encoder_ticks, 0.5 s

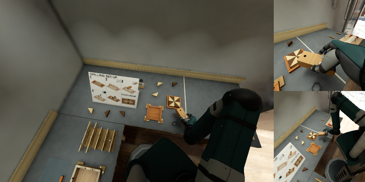R joints -24 65 135 -72 55, 428 201 119, 19 62 -76, 96 -30 0, 29, tips 16 15 125, 17 73 126, 6 45 63. Torso joints 820. Base. Head 53 60. Camera -20 226 955, 30 40 -87, 79 -61 0
1779,2786,3585,1223,2674,29,16,15,125,17,73,126,6,45,63,820,0,0,2048,2647,2733

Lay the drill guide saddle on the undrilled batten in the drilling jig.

1850,2765,3524,1311,2668,14,19,46,117,19,44,116,6,45,63,820,0,0,2048,2646,2733
